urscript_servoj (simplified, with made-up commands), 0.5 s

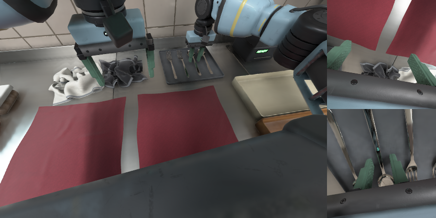R joints 123 30 -98 55 97 -86 28, 665 -295 27, 1 1 -100, 7 100 1, 32. L joints 133 15 -78 98 -74 103 -93, 432 15 188, 0 0 -100, 0 100 0, 110. Torso joints 379. Base. Head -14 57. Camera 192 -17 387, 52 -13 -84, -25 -97 0
right: servoj([2.1513, 0.5318, -1.7153, 0.9577, 1.6927, -1.5083, 0.4918])
right: rq_move(182)
left: servoj([2.3274, 0.2616, -1.3570, 1.7167, -1.2846, 1.8034, -1.6265])
left: rq_move(0)
set_torso([0.379])
set_base([0.000, 0.000, 0.0000])
set_head([-0.2480, 0.9993])

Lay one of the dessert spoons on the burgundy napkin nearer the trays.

right: servoj([2.1421, 0.5326, -1.7144, 0.9587, 1.6883, -1.4991, 0.4925])
right: rq_move(255)
